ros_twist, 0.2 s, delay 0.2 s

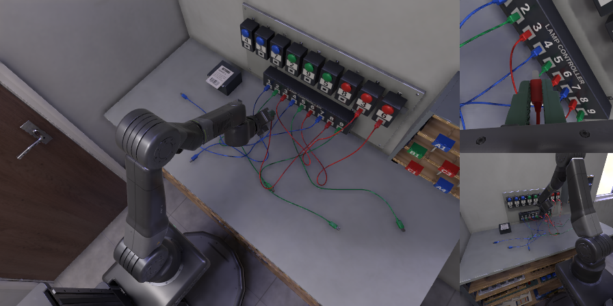R 703 29 198, 82 5 -57, 52 -48 70, 13. Base. Camera 229 -345 1145, 25 37 -90, 66 -74 -12

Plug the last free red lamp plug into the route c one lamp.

twist: {linear: {x: 0.113, y: -0.232, z: 0.074}, angular: {x: -0.70, y: -0.40, z: -0.54}}
gripper: {position: 0.000}
cmd_vel: {linear: {x: 0.000, y: 0.000}, angular: {z: 0.00}}
